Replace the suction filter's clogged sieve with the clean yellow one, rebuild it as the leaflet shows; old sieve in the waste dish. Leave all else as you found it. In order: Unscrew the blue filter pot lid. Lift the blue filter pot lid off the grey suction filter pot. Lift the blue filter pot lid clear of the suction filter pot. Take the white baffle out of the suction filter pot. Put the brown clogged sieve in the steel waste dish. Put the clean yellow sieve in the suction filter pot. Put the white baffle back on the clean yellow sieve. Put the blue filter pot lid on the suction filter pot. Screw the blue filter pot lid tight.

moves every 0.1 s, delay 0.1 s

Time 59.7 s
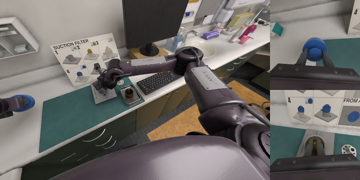C553 R441613352449565556574500567010e552552324 L365592302452571551586527544043e372551198

hold
R502500499500500500516
hold
hold
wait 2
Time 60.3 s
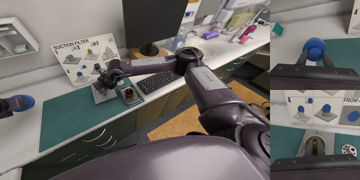C553 R442613352449566556574500567026e552552324 L365592302452571551586527544043e372551198

hold
R501494499
R501486499
R502479500e499488500
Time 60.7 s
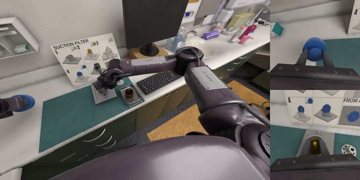C553 R442609352449565556574500567026e552551324 L365592302452571551586527544043e372551198

R504474501500501500500
R508477503500502500500
R513483507499503500500
R521495512499504499523
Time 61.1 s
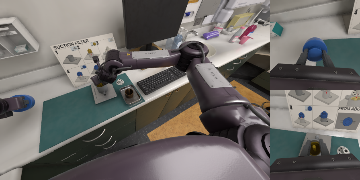C553 R445602354451566557576500565026e554546324 L365592302452571551586527544043e372551199

R529508518499506499500
R537518522499508499500
R540522524499509500500
R538524522500508500500
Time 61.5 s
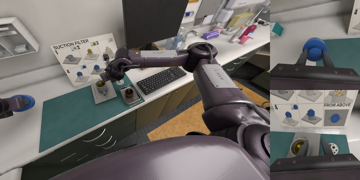C553 R459608363458567561582500557049e564549323 L365592302452571551586527544043e372551198

R534524520500506499500
R527521515500504499500
R518515510500502500500
R511510505
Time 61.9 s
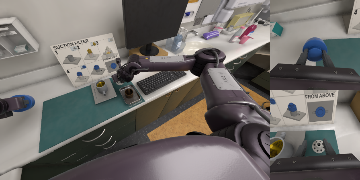C553 R471618371463568563586500551049e571553321 L365592302452571551586527544043e372551198

hold
R501500499
hold
hold
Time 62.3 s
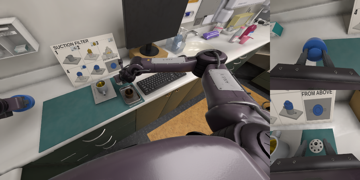C553 R471618371463568563586500551049e572553321 L365592302452571551586527544043e372551198

hold
R500504503
R499510506
R499514505
R499514504e494504501
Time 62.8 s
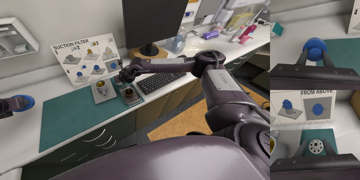C553 R471621373463568563586499551049e571555321 L365592302452571551586527544043e372551198

R500513502e495503501
R501511500
R502506499
hold
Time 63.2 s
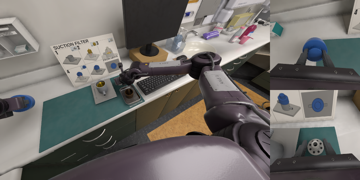C553 R470627374463568563586500551049e570556321 L365592302452571551586527544043e372551198

hold
R501499499500500500460
R501500499500500500460
R501500499500500500460
hold
R501499500500500500460
